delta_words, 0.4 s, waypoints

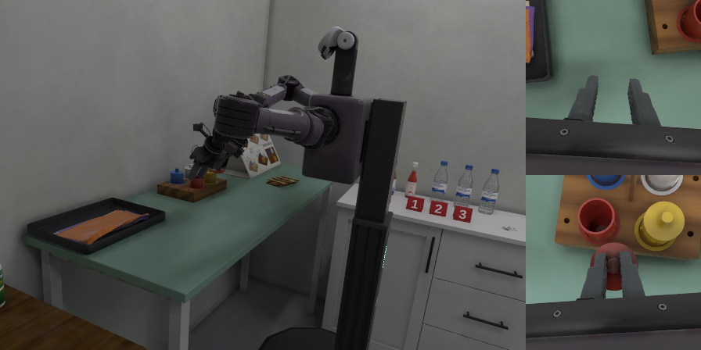R -144 356 1481, -53 84 13, 24 0 97, 14. L -198 348 1277, -44 84 33, 59 0 81, 33. Base. Camera 489, 2 25 97, 100 -8 0

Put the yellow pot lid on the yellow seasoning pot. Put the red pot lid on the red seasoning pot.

R left 14 down 1 near 21 cw 1 close 14 L left 4 down 1 near 18 tipaway 0 B500500500
